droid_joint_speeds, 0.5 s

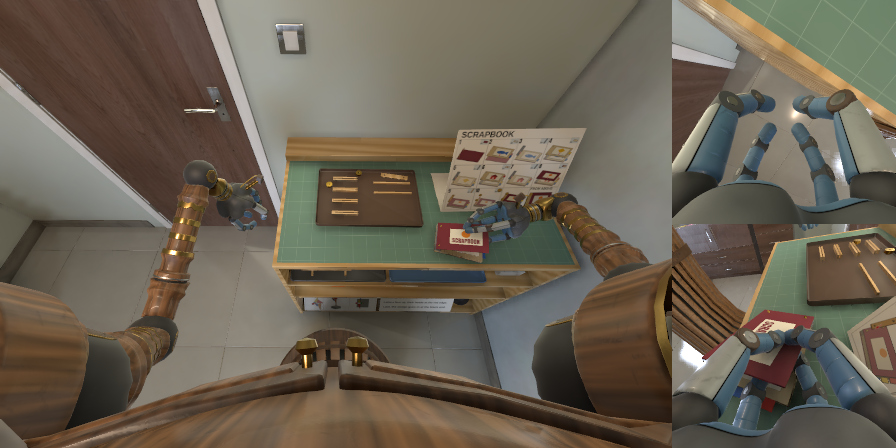R joints 75 58 -100 49 130 -101 19, 521 -477 54, -11 94 -34, 61 -20 -76, 2, tips 0 -9 178, 10 1 178, -1 12 179, -12 2 178. L joints 74 26 -78 107 39 -99 90, 613 280 34, 14 -25 -96, -29 -94 20, 40, tips 0 30 179, 30 0 179, 0 -29 179, -30 0 179. Torso joints 441. Base. Camera 103 -4 849, 50 -1 -87, -3 -100 0

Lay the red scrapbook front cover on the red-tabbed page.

[0.10, -0.02, 0.00, 0.11, 0.00, 0.07, 0.07, 1.00, 0.000, 0.001, -0.002, 0.000, 0.000, 0.000, 0.002, 0.000, -0.001, 0.000, 0.000, 0.000, 0.00, 0.00, 0.00, 0.00, 0.00, 0.00, 0.00, 0.79, 0.000, 0.000, 0.000, 0.000, 0.000, 0.000, 0.000, 0.000, 0.000, 0.000, 0.000, 0.000, 0.000, 0.000, 0.000, 0.000]
